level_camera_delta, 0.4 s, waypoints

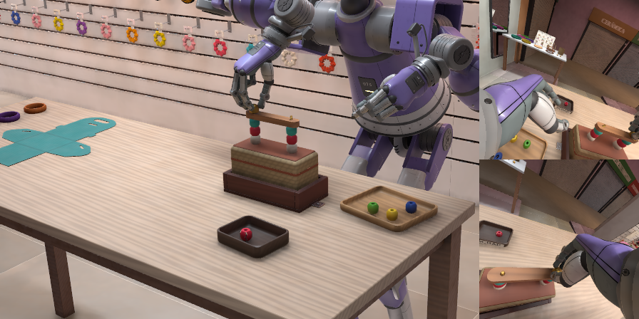R 8 529 1694, -1 100 0, -94 -1 -33, 12, tips 19 35 124, 23 59 124, 6 65 126, -10 42 58. L 221 510 1556, -78 57 25, 30 0 95, 22, tips 15 -21 124, 15 -73 125, 6 -43 74, -10 -40 66. Base. Camera 736, -2 36 93, 100 5 0

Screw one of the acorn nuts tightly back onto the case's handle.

R498504503501443500517t498490500i500510500m500506499r500499503 L500500500t500500500i500501500m500500500r500500500 B500500500
